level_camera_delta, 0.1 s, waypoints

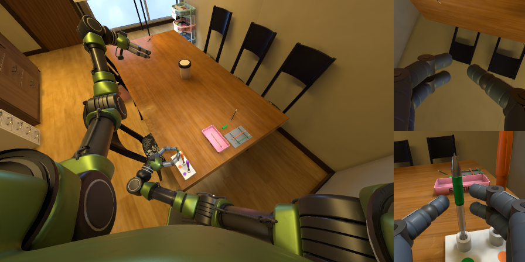R -110 648 283, 87 0 49, 49 0 -87, 22, tips 0 -20 145, 12 19 147, -12 19 146. L -264 362 726, 85 52 13, -30 26 92, 17, tips 0 18 145, 12 -16 147, -12 -17 147. Base. Camera 741, 0 84 54, 100 0 0

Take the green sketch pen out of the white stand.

R503500501500499500499t500501500i500500500m500499500 L500500500500500500501t500499500i500501500m500500500 B500500500
